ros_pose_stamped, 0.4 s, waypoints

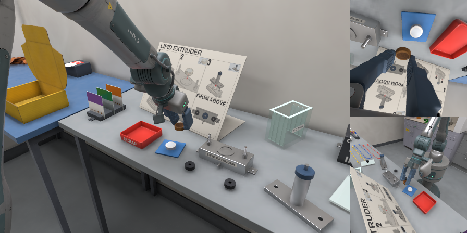R 634 -74 99, 53 -7 -85, 29 95 10, 32. Camera -7 -267 473, 84 26 -47, 28 -96 -4
pose: {position: {x: 0.6338, y: -0.0735, z: 0.0988}, orientation: {x: 0.155, y: 0.948, z: 0.007, w: 0.278}}
gripper: {position: 0.0325}

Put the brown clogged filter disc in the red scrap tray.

pose: {position: {x: 0.6573, y: 0.0495, z: 0.0738}, orientation: {x: 0.057, y: 0.959, z: 0.041, w: 0.275}}
gripper: {position: 0.0268}
